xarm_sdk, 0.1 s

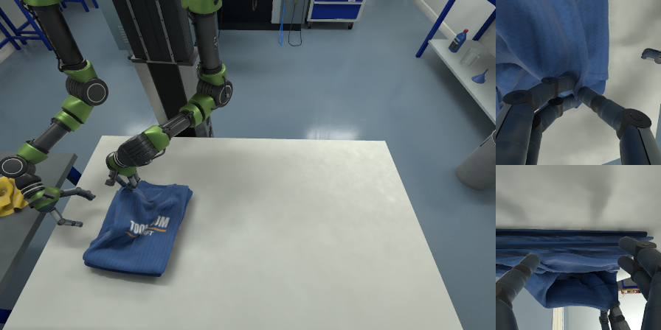R 461 -206 877, -7 67 -74, -99 -12 -2, 90, tips 0 -54 146, 12 53 147, -12 53 147. L 378 -53 943, 10 -24 -96, -14 -96 23, 0, tips 0 8 143, 12 -11 146, -12 -6 146. Base. Camera 766 426 1677, -58 -6 -81, -11 99 0
right.set_servo_cartesian([461.3, -206.1, 876.9, -178.5, 42.1, -81.8])
right.set_gripper_position(603)
right.move_thumb(0.0, -53.7, 145.7)
right.move_index(11.5, 52.9, 146.9)
right.move_middle(-11.5, 53.0, 147.0)
left.set_servo_cartesian([378.1, -53.0, 943.5, 166.7, -7.7, -6.4])
left.set_gripper_position(0)
left.move_thumb(0.0, 7.5, 143.4)
left.move_index(11.5, -11.1, 145.5)
left.move_middle(-11.5, -5.7, 146.0)
base.move(0.0, 0.0, 0.0)

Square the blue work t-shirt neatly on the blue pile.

right.set_gripper_position(607)
right.move_thumb(0.0, -54.0, 145.7)
right.move_index(11.5, 53.3, 146.9)
right.move_middle(-11.5, 53.4, 147.0)
left.set_servo_cartesian([376.3, -54.8, 942.9, 167.1, -7.3, -5.9])
left.move_thumb(0.0, -7.0, 136.6)
left.move_index(11.5, 0.0, 141.0)
left.move_middle(-11.5, 7.1, 139.8)
base.move(0.1, 0.0, 0.0)
